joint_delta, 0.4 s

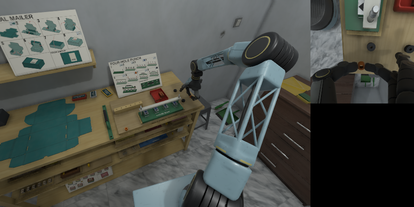R joints 49 50 39 91 -38 51 -6, 736 -297 882, 1 0 -100, 99 16 1, 15, tips 0 -23 157, 30 100 174, 0 15 160, -30 102 173. Torso joints 481. Camera 19 183 1635, 68 -18 -71, -25 -97 0

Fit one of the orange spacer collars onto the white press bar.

R474442526541528520546486t500504498i500495502m500491496r500495502
